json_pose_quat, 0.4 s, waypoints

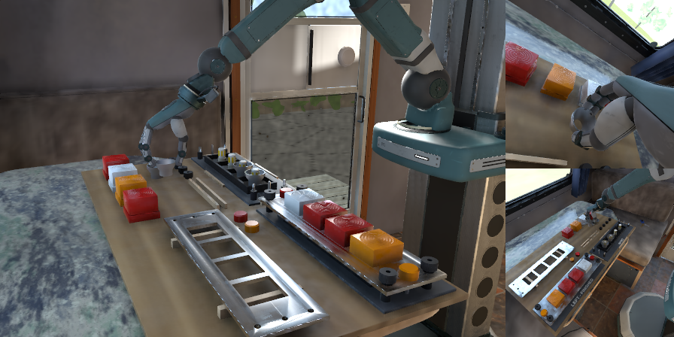R 692 -115 390, 4 10 -99, 94 -34 0, 40, tips 15 19 124, 24 74 125, 6 74 125. Base. Camera 941 862 681, -41 -86 -30, -90 43 0
{"arm": {"position": [0.692, -0.115, 0.390], "rotation": [0.028, -0.818, -0.573, -0.044], "gripper": 0.040, "thumb": [0.015, 0.019, 0.124], "index": [0.024, 0.074, 0.125], "middle": [0.006, 0.074, 0.125]}, "base": [0.000, 0.000, 0.000]}

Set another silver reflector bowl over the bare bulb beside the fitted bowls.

{"arm": {"position": [0.559, -0.139, 0.413], "rotation": [0.028, -0.847, -0.529, -0.047], "gripper": 0.025, "thumb": [0.015, 0.024, 0.124], "index": [0.024, 0.071, 0.125], "middle": [0.006, 0.071, 0.125]}}
